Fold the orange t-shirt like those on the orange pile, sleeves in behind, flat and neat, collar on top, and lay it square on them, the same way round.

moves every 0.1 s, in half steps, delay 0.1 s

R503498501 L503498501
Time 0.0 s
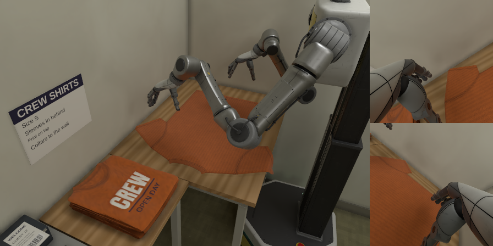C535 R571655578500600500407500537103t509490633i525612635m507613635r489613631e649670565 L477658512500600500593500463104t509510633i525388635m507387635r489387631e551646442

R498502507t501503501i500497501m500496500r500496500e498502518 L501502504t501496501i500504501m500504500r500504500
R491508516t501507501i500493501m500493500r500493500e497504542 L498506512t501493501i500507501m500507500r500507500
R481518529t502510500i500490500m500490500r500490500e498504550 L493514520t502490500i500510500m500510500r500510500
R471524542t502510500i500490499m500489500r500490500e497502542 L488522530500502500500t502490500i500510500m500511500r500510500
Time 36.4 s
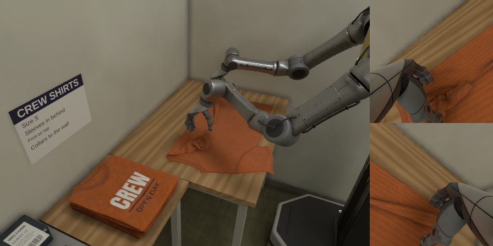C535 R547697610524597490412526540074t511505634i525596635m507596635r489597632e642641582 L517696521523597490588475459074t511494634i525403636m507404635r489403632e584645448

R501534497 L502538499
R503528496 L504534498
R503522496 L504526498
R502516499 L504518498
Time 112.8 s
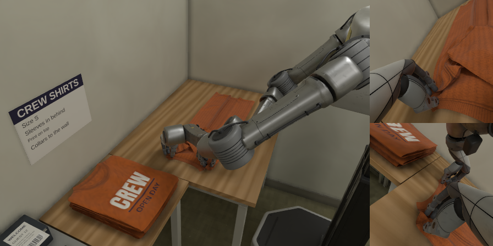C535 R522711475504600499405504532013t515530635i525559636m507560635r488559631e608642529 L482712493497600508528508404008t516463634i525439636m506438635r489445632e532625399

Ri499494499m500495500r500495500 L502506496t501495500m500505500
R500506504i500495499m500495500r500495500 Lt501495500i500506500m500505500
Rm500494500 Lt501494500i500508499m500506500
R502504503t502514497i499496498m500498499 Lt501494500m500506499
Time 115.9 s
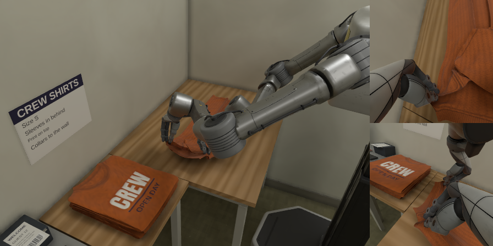C535 R520687471487592463405500532000t516538634i525550634m507552635r488551631e610639549 L481688490481594472529478407000t518455635i526445636m505447635r489449632e525613400

R497452488479500511500t506544477e510504512 L497450488478500510500t506458475
R497456488478500510500t506544477e509504511 L496454486478500510500t506458475
R498462489482500509500t506544477e506504506 L497462488482500509500t506458475i491527486
R499474491487500506500t506544477 L497472492487500506500t506458475
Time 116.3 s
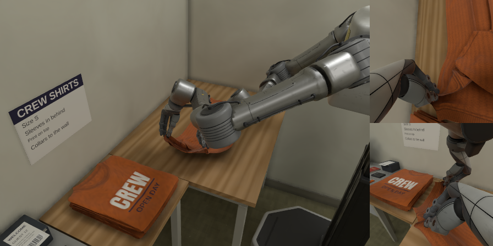C535 R518679468482585451405498532000t516538634i525550634m507552635r488551631e612640551 L480679487475588459531468411000t518455634i526445636m505447635r489449632e523608402

R500486496t506544477 L501484494t506458475
R502494499t506544477 Lt506458475
Rt506544477 L503498501t506458475
Rt506544477 L503498501498500501500t506458475
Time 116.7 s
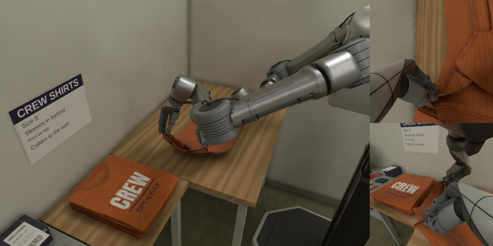C535 R518676467480583448405498532000t516538634i525550634m507552635r488551631e612640551 L479676486474586456532464412000t518455634i527445636m505447635r489449632e522606402

Rt506544477 L503498501t506458475
Rt506544477 Lt506458475
Rt506544477 Lt506458475
Rt506544477 Lt506458475
Rt506544477 Lt506458475
Rt506544477 Lt506458475
R503496501t506544477 Lt506458475
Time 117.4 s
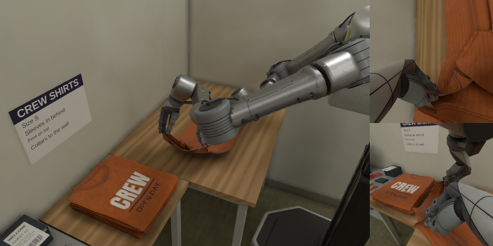C535 R518676467480583448405498532000t516538634i525550634m507552635r488551631e612640551 L479677486474586455532464412000t518455634i527445636m505447635r489449632e522606403

R502490496497500502500t506544477 L499492498498500501500t506458475
R499482491493500504500t506544477 L494482494495500503500t506458475
R498470485487500506500t506544477 L486466490487500506500t506458475
R496458479484500508500t506544477 L480456487484500508500t506458475
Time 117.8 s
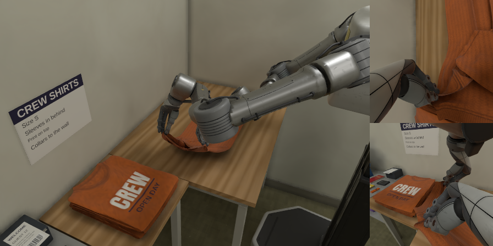C535 R517673465478580444405497532000t516538634i525550634m507552635r488551631e613641551 L477673484472583452532461414000t518455634i527445636m505447635r489449632e521604403

R494450475482500509500t506544477 L479448485482500509500t506458475
R493450474482500509500t506544477e497502488 L481448481482500509500t506458475
R490448473482500509500t506544477e494500487 L483446478482500509500t506458475
R490448473482500509500t506544477e494502483 L485448476482500509500t506458475
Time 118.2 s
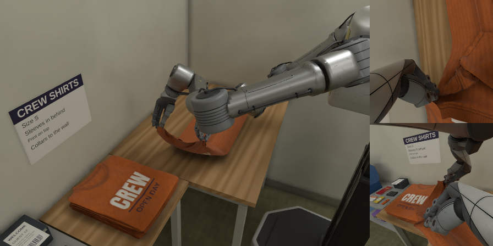C535 R515662460474570434406495533000t516538634i525550634m507552635r488551631e613642548 L472662480467574442535453419000t518455634i527445636m505447635r489449632e518597405

R492448472482500509500t506544477e494502480 L488446474482500509500t506458475
R492446472484500508500t506544477 L490444473484500508500t506458475
R492446472484500508500t506544477 L490446473483500506500t506458475
R491446470484500508500t506544477 L489446472483500506500t506458475
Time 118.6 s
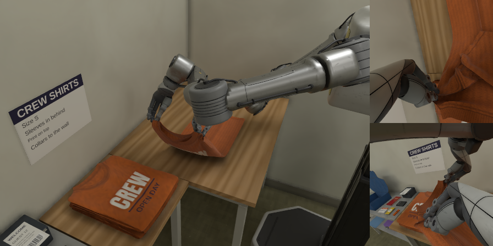C535 R512652454471562427406494533000t516538634i525550634m507552636r488551631e612642545 L469652474463566435538446424000t518455634i527445636m505447635r489449632e517592405

R492456477487500506500t506544477 L492454477487500506500t506458475
R494468483491500504500t506544477 L496466483492500505500t506458476
R497482492t506544477 L501482490t506458475
R502492499t506544477 Lt506458475
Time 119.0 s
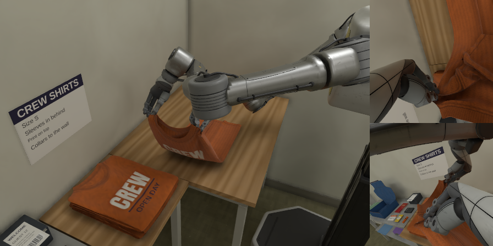C535 R510644449469554422406494533000t516538634i525550634m507552636r488551631e610642540 L467644469461559430540442429000t518454634i527445636m505447635r489449632e516587403

Rt506544477 Lt506458475
Rt506544477 Lt506458476
Rt506544477 Lt506458476
Rt506544477 L503496501t506458475
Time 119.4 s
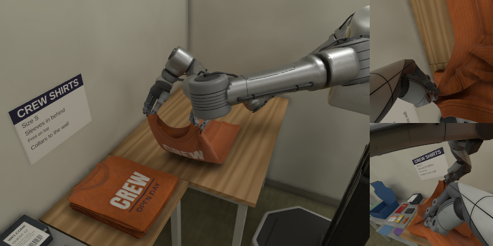C535 R510644449469554422406494534000t516538634i525550634m507552636r488551631e610642540 L467644469461559429540442429000t518454634i527445636m505447635r489449632e516587403

Rt506544477 Lt506458475
Rt506544477 Lt506458476
Rt506544477 Lt506458476
Rt506544477 Lt506458476
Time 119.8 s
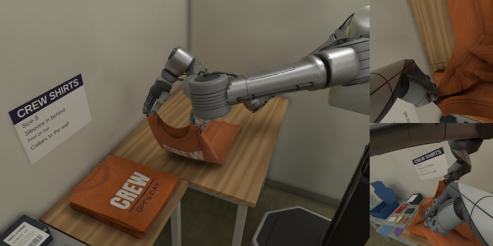C535 R510644449469554422406494534000t516538634i525550634m507552636r488551631e610642540 L467644469461559429540442429000t518454634i527445636m505447635r489449632e516587403

Rt506544477 Lt506458475
Rt506544477 Lt506458475
Rt506544477 Lt506458475
Rt506544477 Lt506458475
Rt506544477 Lt506458475
Rt506544477 Lt506458475
Rt506544477 Lt506458475
R506498494t506544477 L504498495500498500500t506458475 B501500499
R509498487t506544477 L506498484t506458475 B502500496
R510498479500496500500t506544477 L509498473498496501500t506458475 B504500492
R512498471500494500500t506544477e490494492 L510498465498496501500t506458475e504490476 B505500488
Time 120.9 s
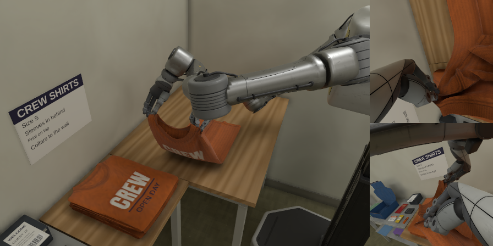C535 R510644448468554422406494534000t516538634i525550634m507552636r488551631e610643539 L467644469461559429540442429000t518454634i527445636m505447635r489449632e516586403

R516496463498494501500t506544477e490494488 L512498456499494498500t506458475 B507500485
R520498458498494501500t506544477e492498481 L515498447499492498500t506458475 B508501483
R522498454500492500500t506544477e493498476 L516496438500492500500t506458475 B509501481
R523498447500490500500t506544477e492498474 L517496434500492500500t506458475 B509500479
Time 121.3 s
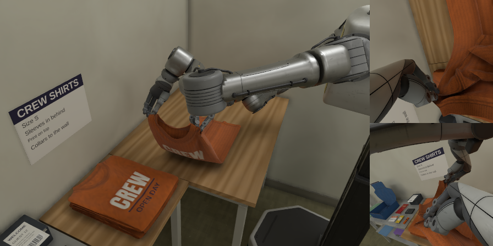C535 R510644448468554422406494534000t516538634i525550634m507552636r488551631e610642540 L467644469461559429540441430000t518454634i527445636m505447635r489449632e512583402

R524496445500490500500t506544477 L519496431500490500500t506458475 B510500477
R525496446500492500500t506544477 L519498433498490501500t506458475 B510500477
R525498447500492500500t506544477 L517498434498490501500t506458475 B510500478
R522498448500492500500t506544477 L515498436500490500500t506458475 B510500479
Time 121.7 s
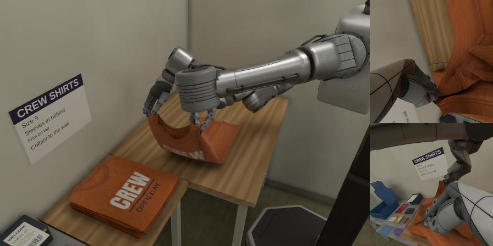C535 R510644449468554422406494534000t516538634i525550634m507552636r488551631e611643539 L467644469461558429540441430000t518454634i527445636m505447635r489449632e508580402

R520496452500492500500t506544477e489494481 L515496440500492500500t506458475 B509501481
R519496457500492500500t506544477e490494485 L514496449499494498500t506458475 B508501483
R516498464500494500500t506544477e492496485 L512498457499494499500t506458475 B506500486
R514498474500496500500t506544477e495498488 L511498468500494500500t506458475 B505500489
